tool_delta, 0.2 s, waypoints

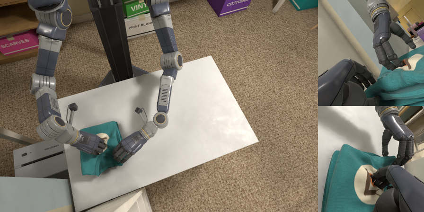R -265 844 164, -23 97 2, 96 22 -19, 70, tips 15 4 124, 21 90 125, 4 89 125, -12 90 122, -27 88 109. L -141 850 119, -54 71 -45, 54 71 46, 25, tips 15 -27 124, 21 -67 125, 4 -68 125, -12 -67 121, -27 -70 109. Base. Camera 922, 4 92 38, 100 -4 0

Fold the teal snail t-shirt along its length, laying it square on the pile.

R500500500500500500499t500500500i500499500m500500500r500500500l499503499 L498499501500500500499t500500500i500500500m500500500r500500500l500500500 B500500500
